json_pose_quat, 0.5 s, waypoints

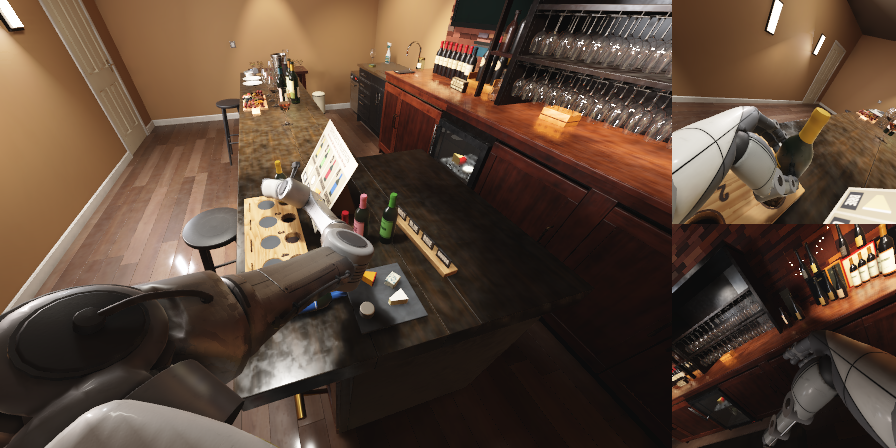R 670 -433 351, 80 44 -40, 48 -88 0, 104, tips 9 -10 133, 25 112 135, 6 113 135, -11 113 131. L 745 629 112, 78 32 -53, 38 -92 1, 41, tips 14 -20 134, 26 -78 136, 7 -78 135, -11 -47 60. Base. Head 29 41. Camera 130 39 638, 65 37 -66, 49 -87 0
{"right": {"position": [0.670, -0.433, 0.351], "rotation": [0.134, -0.811, -0.209, -0.530], "gripper": 0.104, "thumb": [0.009, -0.010, 0.133], "index": [0.025, 0.112, 0.135], "middle": [0.006, 0.113, 0.135], "ring": [-0.011, 0.113, 0.131]}, "left": {"position": [0.745, 0.629, 0.112], "rotation": [0.092, -0.858, -0.172, -0.474], "gripper": 0.041, "thumb": [0.014, -0.020, 0.134], "index": [0.026, -0.078, 0.136], "middle": [0.007, -0.078, 0.135], "ring": [-0.011, -0.047, 0.060]}, "base": [0.000, 0.000, 0.000], "head": [0.508, 0.721]}

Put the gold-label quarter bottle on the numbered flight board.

{"right": {"middle": [0.007, 0.113, 0.135]}, "left": {"position": [0.744, 0.629, 0.111], "rotation": [0.093, -0.859, -0.172, -0.474], "gripper": 0.053, "thumb": [0.012, -0.014, 0.134], "index": [0.026, -0.086, 0.136], "middle": [0.007, -0.086, 0.135], "ring": [-0.011, -0.046, 0.063]}}
